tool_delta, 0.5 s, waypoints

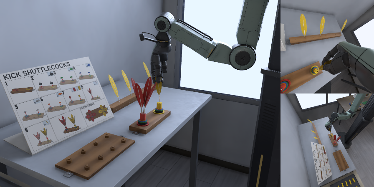R 83 336 1230, 6 95 -32, -10 32 94, 0, tips 20 46 149, 33 60 150, 2 61 150, -13 52 67. Base. Camera 1344, 0 31 95, 100 -1 0

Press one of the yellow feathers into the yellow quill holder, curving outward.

R505501506501496487501t504532487i494486493m504487492r500500500 B500500500
